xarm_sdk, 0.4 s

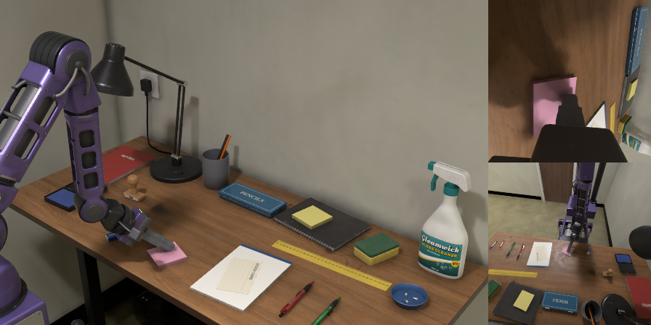R 469 -30 26, 67 -25 -70, 66 -24 71, 0. Camera -397 -1036 912, 67 59 -45, 65 -76 -2
arm.set_servo_cartesian([469.1, -30.0, 25.6, 134.5, 0.2, 69.7])
arm.set_gripper_position(0)

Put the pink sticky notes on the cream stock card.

arm.set_servo_cartesian([414.4, 42.0, 21.7, 135.0, 0.0, 65.3])
